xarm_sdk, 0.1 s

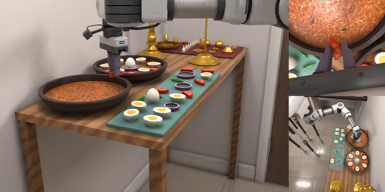R 778 -48 87, 0 0 -100, 92 -39 0, 21. Base. Camera 76 839 411, 52 -78 -35, -84 -54 -2
arm.set_servo_cartesian([777.8, -47.8, 87.2, -179.8, 0.1, 67.2])
arm.set_gripper_position(163)
base.move(0.0, 0.0, 0.0)

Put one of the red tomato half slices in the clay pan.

arm.set_servo_cartesian([783.9, -39.9, 68.4, -179.9, 0.0, 67.9])
arm.set_gripper_position(155)
